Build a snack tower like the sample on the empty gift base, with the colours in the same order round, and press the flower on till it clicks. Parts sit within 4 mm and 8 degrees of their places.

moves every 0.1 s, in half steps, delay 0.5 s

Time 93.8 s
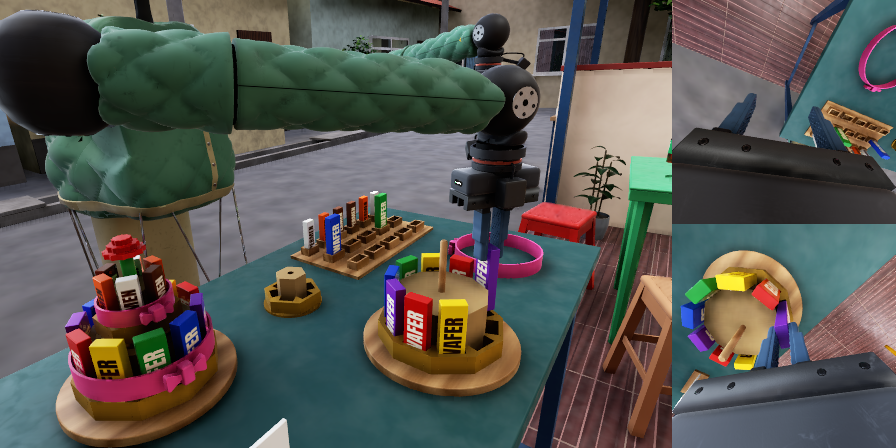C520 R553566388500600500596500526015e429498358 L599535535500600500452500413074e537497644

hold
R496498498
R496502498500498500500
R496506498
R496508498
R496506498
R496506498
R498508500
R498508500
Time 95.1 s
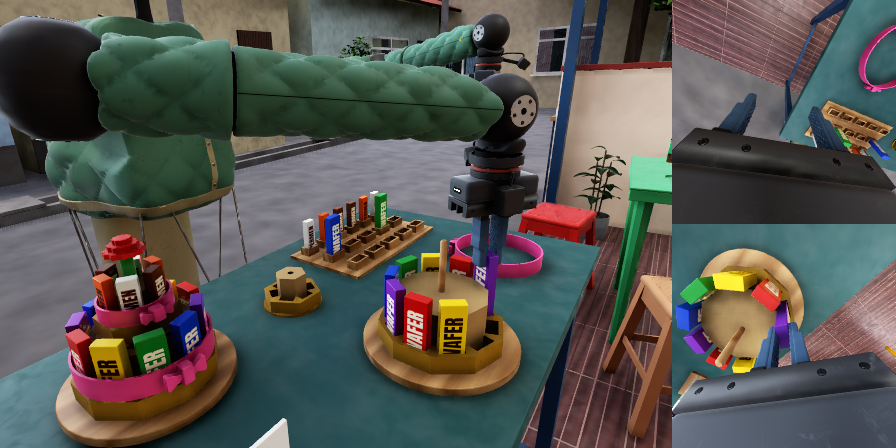C520 R552569387500600500596500527015e428499358 L599535535500600500452500413074e537497644

R498508500
R496508498
R496508498
R496506500
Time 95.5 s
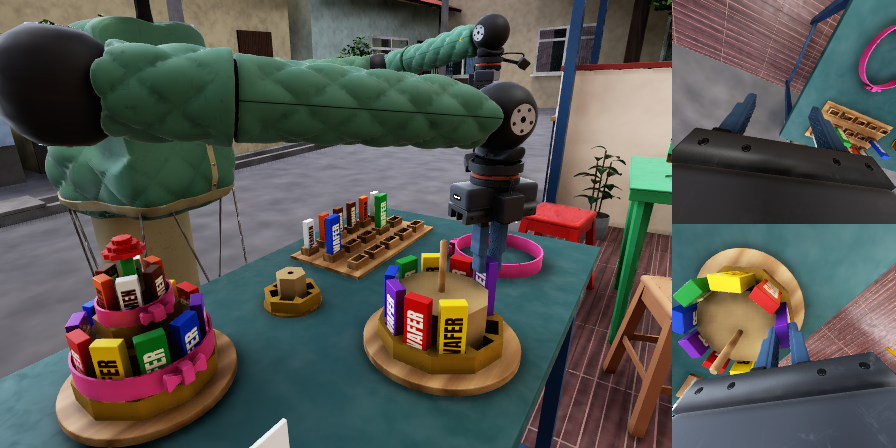C520 R552571387500600500596500527015e429500358 L599535535500600500452500413074e537497644

R496504500
hold
R498498498
hold
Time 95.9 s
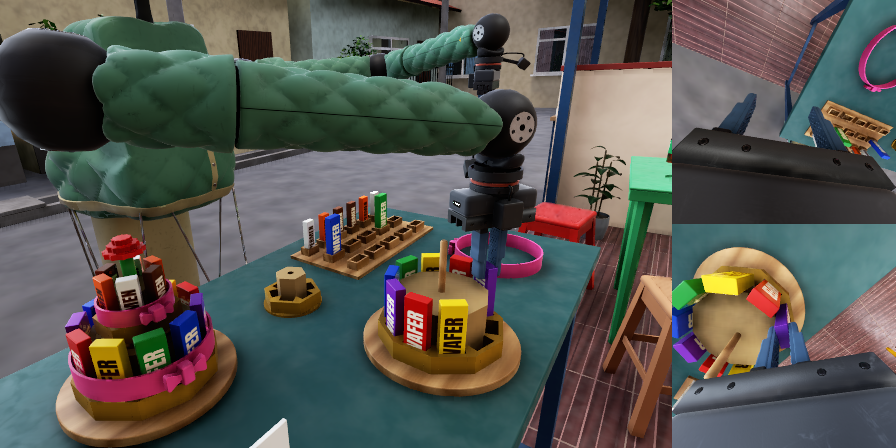C520 R552574387500600500596500527015e429502358 L599535535500600500452500413074e537497644

hold
R496498500500500500511
hold
hold
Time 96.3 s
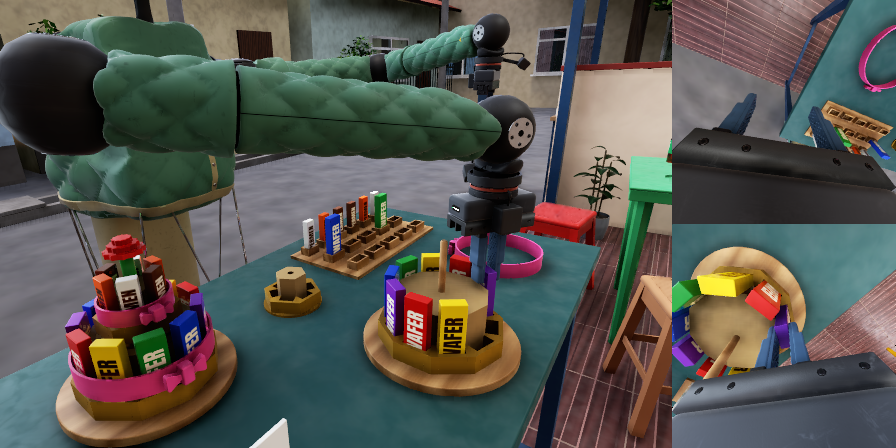C520 R552575388500600500596500527015e429502358 L599535535500600500452500413074e537497644

hold
R498488500
R498474500
R496460500500502500500
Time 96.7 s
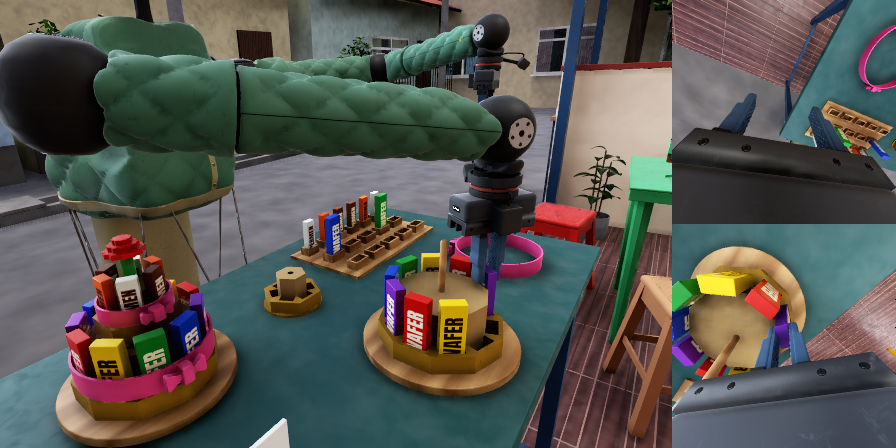C520 R552575388500600500596500527026e429502358 L599535535500600500452500413074e537497644

R492450503500508500500e513482509
R485454514500512500509e505478506
R477466527500514500500
R465482542500518500500
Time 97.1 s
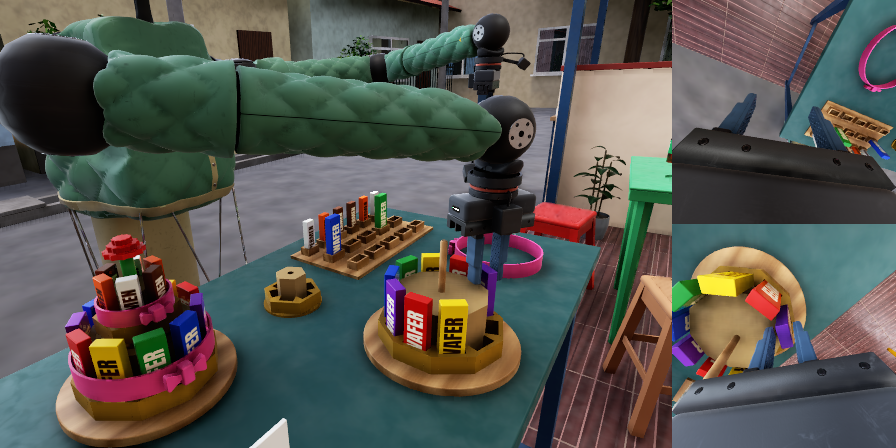C520 R552574388500600500596500527026e429501358 L599535535500600500452500413074e537497644

R452488556500522500500
R441494567500524500500
R432496578502528500500
R431496582502528500500
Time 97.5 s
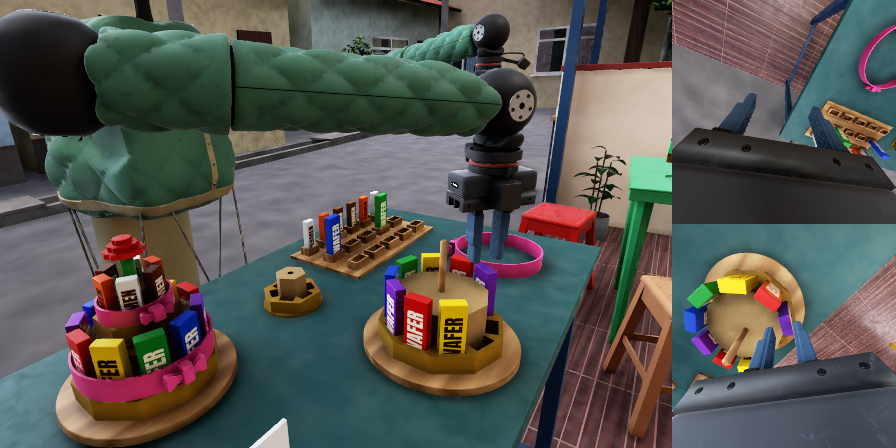C520 R550565390500600500598500521028e427496357 L599535535500600500451500413074e537498644

R429496587500528500500
R429494587500528500500e500494500
R429496585502530502500e502492502
R429496583502530502500
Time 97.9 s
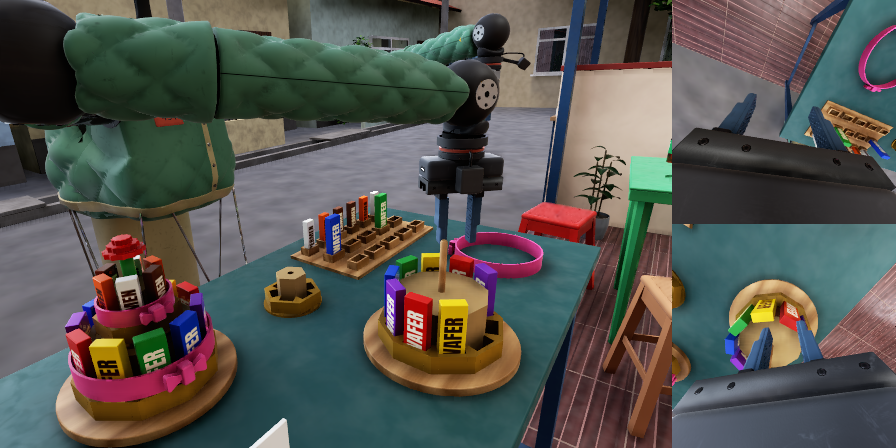C520 R540564402500600499600500505035e422494354 L599535535500600500452500413074e537498644

R429496583502528500500
R429494585500528500500
R429494585500530502500
R433496582500528502500e521498512
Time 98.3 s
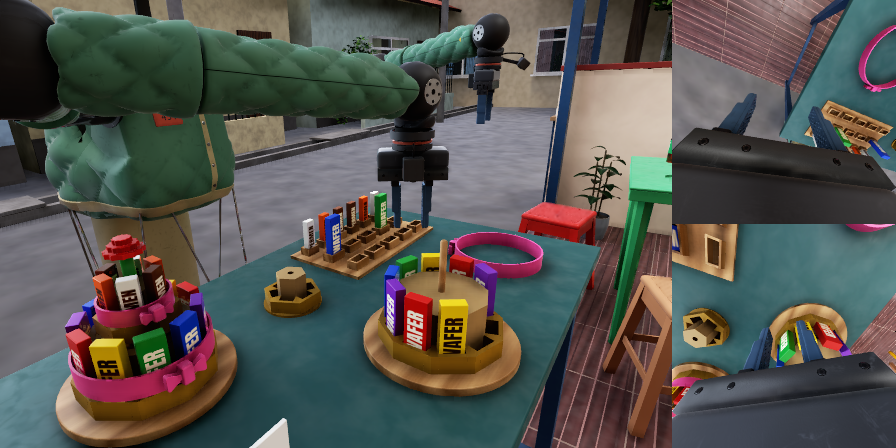C520 R526563421501600499599499483035e419491353 L599535535500600500452500413074e537497644

R438496575502524500500e522496514
R447498562502522500500
R454500552502520502500
R466508538500516502500
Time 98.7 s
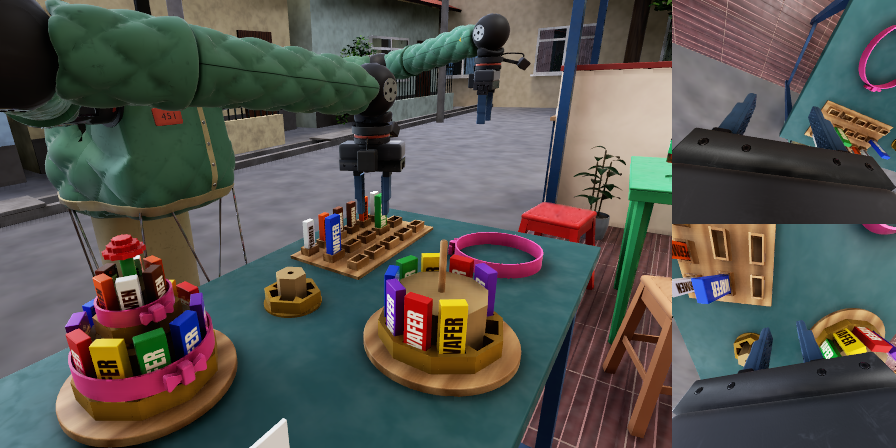C520 R511563438501600499593499462035e419490353 L599535535500600500452500413074e537497644

R477520527500514500500
R484526516500512500500
R491522505500508500500
R496512500
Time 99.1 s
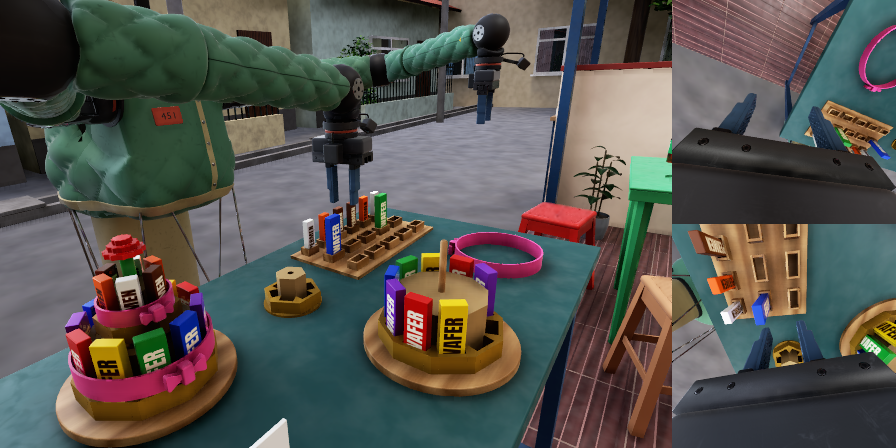C520 R499562453500600500584500446035e422489355 L599535535500600500452500413074e537497644

hold
hold
hold
R498510500502504500500
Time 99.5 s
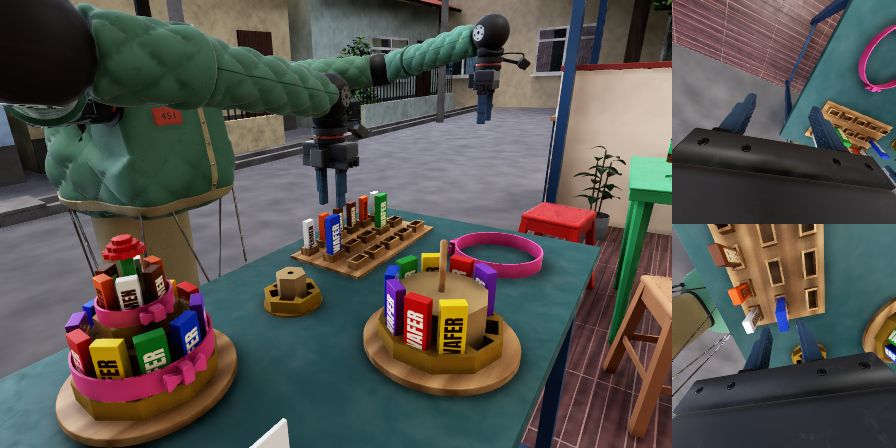C520 R495567459500600500579500438035e424492356 L599535535500600500451500413074e537497644

R498522500502506500500
R498530500
R498530500
R496524500
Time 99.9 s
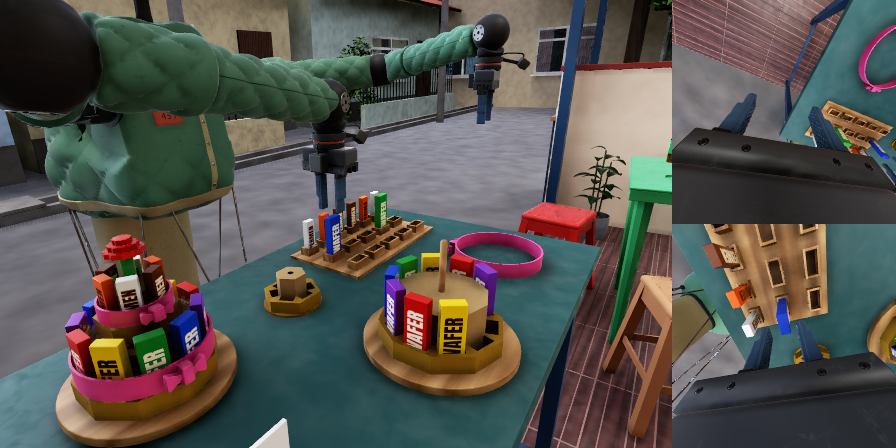C520 R495568459500600500578500438035e425492356 L599535535500600500452500413074e537497644

R496514500
hold
R498500500
R498498500500500500477
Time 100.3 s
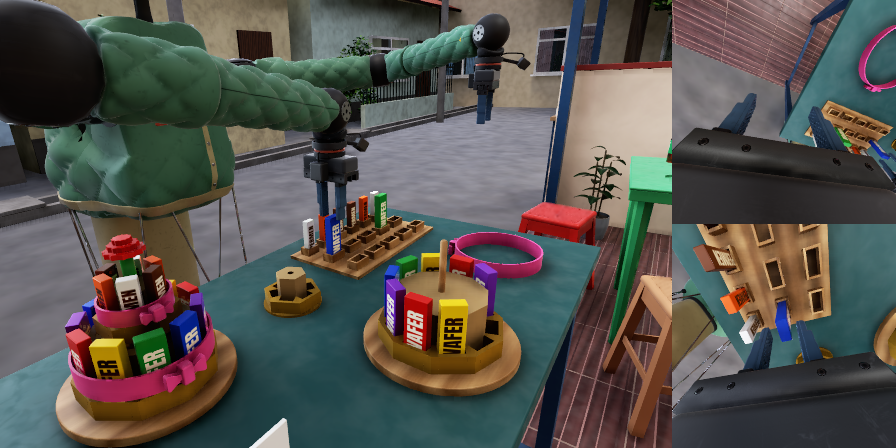C520 R495574459500600500576500436035e425496356 L599535535500600500452500413074e537497644

hold
hold
hold
hold
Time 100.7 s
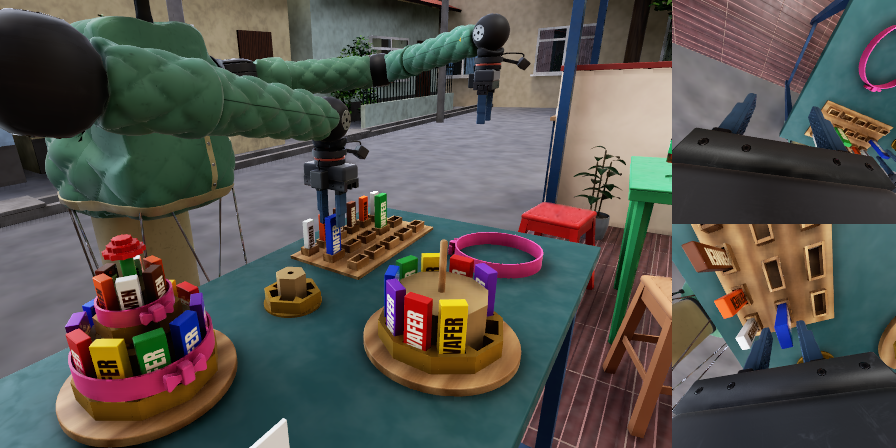C520 R495576459500600500577500436035e425498356 L599535535500600500452500413074e537497644

hold
R496482498500500498495e500490500
R496464498e500480502
R498442500e500472502
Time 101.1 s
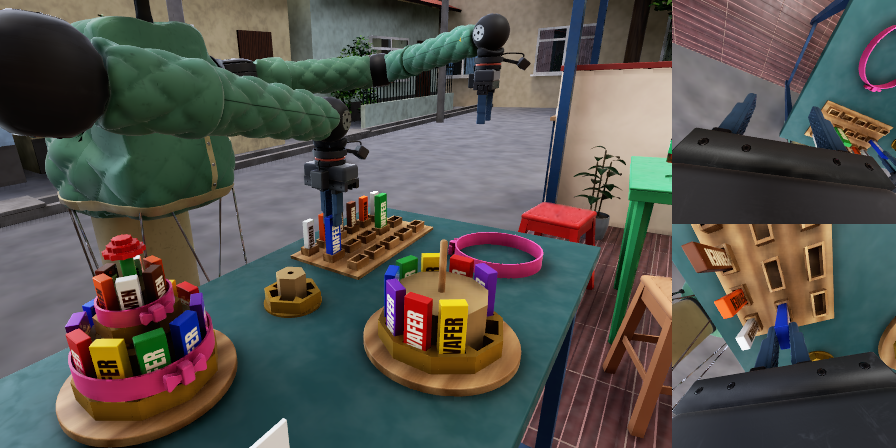C520 R495577459500600500576501436015e425498356 L599535535500600500452500413074e537497644

R500430498500498502500e498466500
R507424487500494500500
R513428476500494500500
R524440461500494500500
R536454446500492500500
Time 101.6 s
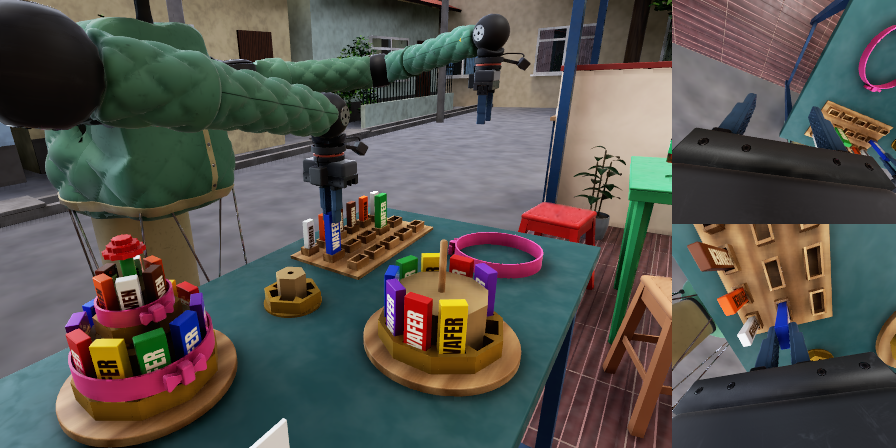C520 R495572459501600500577500436015e425493356 L599535535500600500451500413074e537497644

R548470426500492500500
R555480417500492500500e487504491
R560484413500492500500e491500495
R562486408500492498500
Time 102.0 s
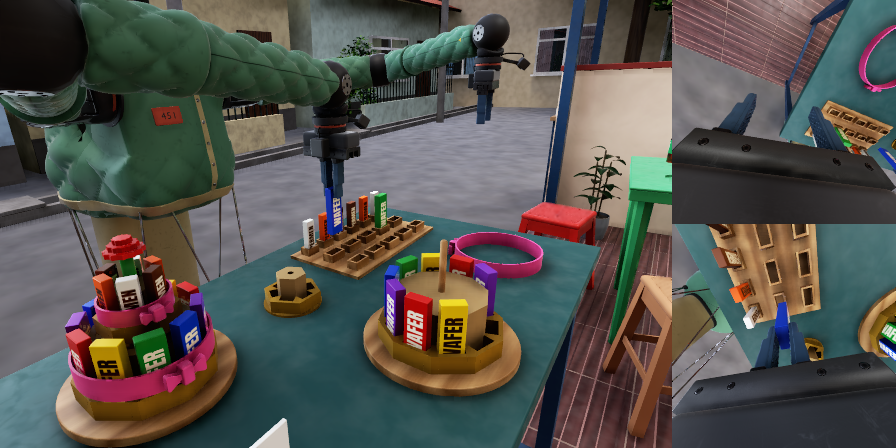C520 R497557455500600500579500438015e421486355 L599535535500600500452500413074e537497644

R558486411498492498500
R558484411498490498500
R560486411500490498500
R560488411500492500500
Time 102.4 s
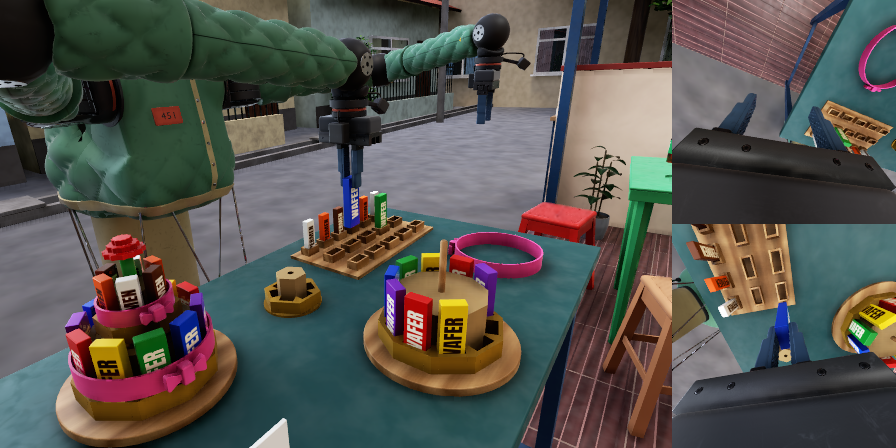C520 R509551439500600501582501443015e417484352 L599535535500600500452500413074e537497644

R562486408498492500500e526504513
R562484410498492498500e528502515
R560484413500492498500e528506515
R558486411500492498500
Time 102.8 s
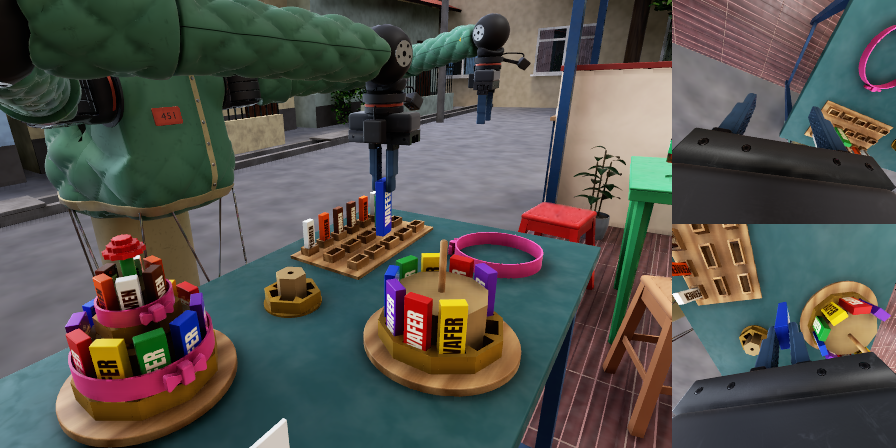C520 R522549420500600501586500449015e415486351 L599535535500600500452500413074e537497644

R557488415498492498500
R552494424498492498500
R543508435498492498500
R533524450500494498500
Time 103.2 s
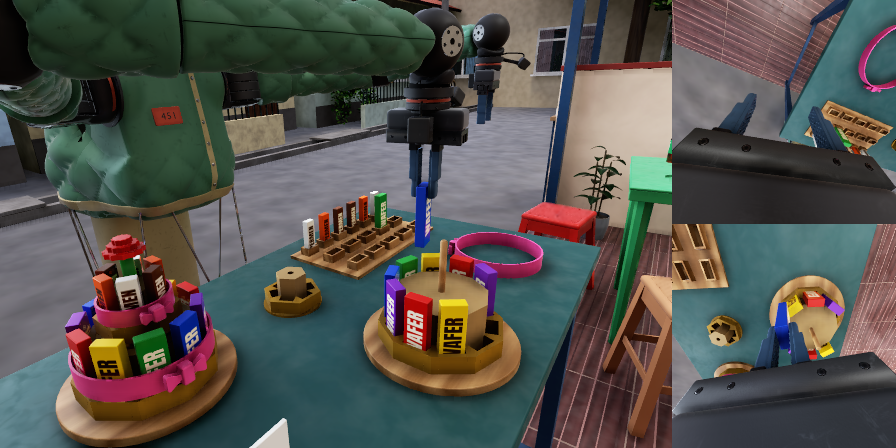C520 R536546401500600501589501454015e418486353 L599535535500600500451500413074e537497644

R522542465500494500500
R514552478498494500500
R505552489498494498500
R500546496
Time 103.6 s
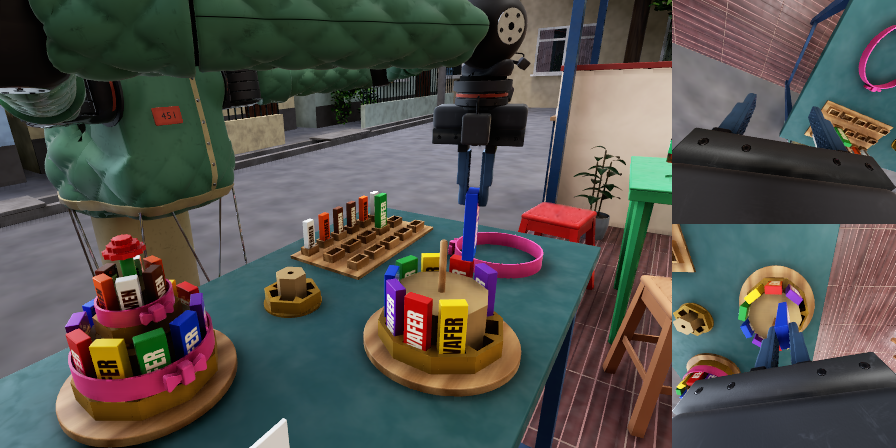C520 R548545383500600501592500460015e423488356 L599535535500600500452500413074e537497644

R494542501
R494536503
R494528501
R494520501
